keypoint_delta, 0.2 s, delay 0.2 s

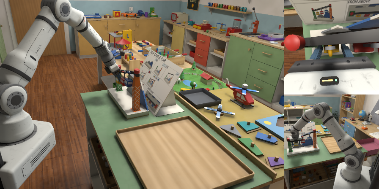R -118 537 1310, 39 90 19, 42 0 -91, 58. Base. Camera 668, 2 43 90, 100 -4 0

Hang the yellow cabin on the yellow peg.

R486495494 B500500500
